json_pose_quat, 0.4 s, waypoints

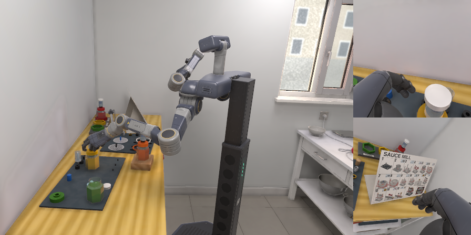R 416 -264 402, 0 0 -100, 100 0 0, 96, tips 15 -12 123, 21 106 124, 4 106 125, -13 107 122, -28 104 102. L 489 489 148, 53 -24 -82, -42 -91 0, 74, tips 15 -2 124, 23 -91 126, 6 -91 126, -10 -40 66, -21 -39 59. Base. Camera -525 1395 739, 48 -83 -30, -86 -51 6
{"right": {"position": [0.416, -0.264, 0.402], "rotation": [0.000, -0.707, -0.707, 0.001], "gripper": 0.096, "thumb": [0.015, -0.012, 0.123], "index": [0.021, 0.106, 0.124], "middle": [0.004, 0.106, 0.125], "ring": [-0.013, 0.107, 0.122], "little": [-0.028, 0.104, 0.102]}, "left": {"position": [0.489, 0.489, 0.148], "rotation": [0.064, 0.930, -0.208, 0.297], "gripper": 0.074, "thumb": [0.015, -0.002, 0.124], "index": [0.023, -0.091, 0.126], "middle": [0.006, -0.091, 0.126], "ring": [-0.010, -0.040, 0.066], "little": [-0.021, -0.039, 0.059]}, "base": [0.000, 0.000, 0.000]}

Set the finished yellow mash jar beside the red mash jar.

{"left": {"position": [0.520, 0.472, 0.106], "rotation": [0.064, 0.930, -0.208, 0.296], "thumb": [0.015, -0.002, 0.125], "little": [-0.021, -0.039, 0.060]}}
